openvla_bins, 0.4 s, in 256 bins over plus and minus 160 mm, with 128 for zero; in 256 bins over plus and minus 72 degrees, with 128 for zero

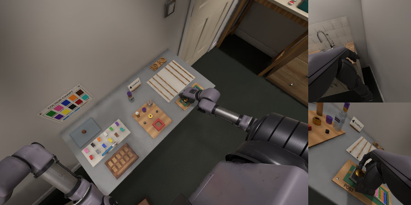R 211 -18 927, 0 36 93, -74 -63 24, 9, tips 13 29 108, 22 62 110, 5 45 62, -12 43 56, -28 40 51. L -526 281 483, -38 16 91, 61 -70 38, 96, tips 15 12 123, 26 -105 124, 5 -106 125, -16 -106 122, -40 -102 103. Base. Camera 887, 0 -36 -93

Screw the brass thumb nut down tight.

129 128 129 128 127 124 23 123 114 134 129 142 135 128 128 128 128 128 128 128 128 128 128 128 128 128 128 128 255 128 128 128 128 128 128 128 128 128 128 128 128 128 128 128 128 128 128
